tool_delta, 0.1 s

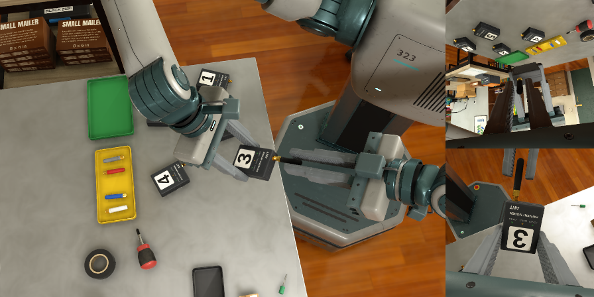R 43 730 286, 51 85 -8, -35 12 -93, 54. L 127 680 263, -78 51 36, -39 5 -92, 19. Camera 1750, 0 92 39, 100 0 0

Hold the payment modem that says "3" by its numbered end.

R500500500500500500490 L500500501500500428500
